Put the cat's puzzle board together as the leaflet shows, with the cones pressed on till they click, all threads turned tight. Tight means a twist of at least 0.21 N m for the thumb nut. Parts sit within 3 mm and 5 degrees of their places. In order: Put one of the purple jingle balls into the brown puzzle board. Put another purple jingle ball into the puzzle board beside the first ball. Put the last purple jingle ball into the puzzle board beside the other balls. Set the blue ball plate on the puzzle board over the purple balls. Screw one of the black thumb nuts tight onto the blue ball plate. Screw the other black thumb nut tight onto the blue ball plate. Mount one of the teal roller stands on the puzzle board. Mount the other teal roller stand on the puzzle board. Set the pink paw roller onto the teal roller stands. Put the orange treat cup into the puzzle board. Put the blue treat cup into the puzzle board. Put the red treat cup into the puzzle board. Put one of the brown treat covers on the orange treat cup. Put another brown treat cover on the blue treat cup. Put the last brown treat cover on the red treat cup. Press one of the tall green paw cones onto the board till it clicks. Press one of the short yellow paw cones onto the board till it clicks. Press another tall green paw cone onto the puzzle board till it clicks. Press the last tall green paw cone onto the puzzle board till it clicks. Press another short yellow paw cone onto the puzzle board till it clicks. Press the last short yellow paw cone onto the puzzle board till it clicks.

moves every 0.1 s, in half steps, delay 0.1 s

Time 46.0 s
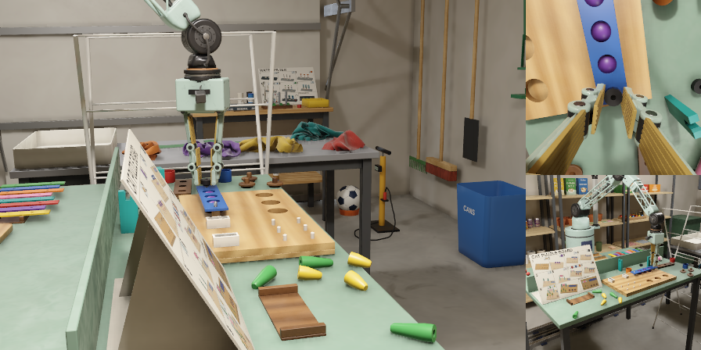C511 R460576629499600500402499520029e378412601

R502500501503584499500
R504500502503584499500
R504500502500584500500
R503500503500584500500
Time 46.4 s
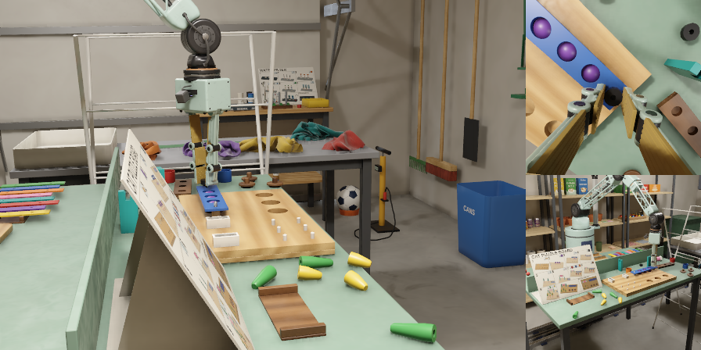C511 R460576629500600500432500574029e378411600

R503500503500584500500
R504500502501584498500
R504500502500582500500
R504500502501584498500
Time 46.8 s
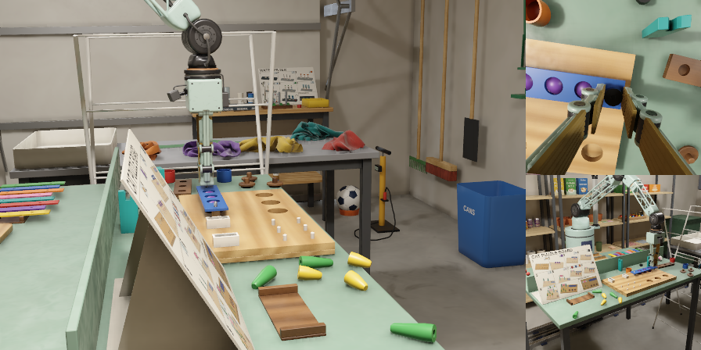C511 R460576629499600500488500599029e378412601

R504500502501584498500
R504500502500584500500
R504500502500584500500
R504500500500582500500
